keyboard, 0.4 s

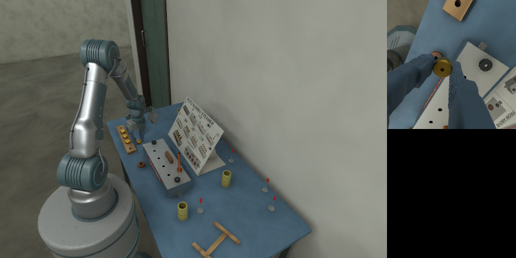R -285 855 1045, 0 100 1, 75 0 66, 30. Base. Camera 1009, 1 60 80, 100 -1 0

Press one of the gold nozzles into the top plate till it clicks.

> d63 s66 q15 x30
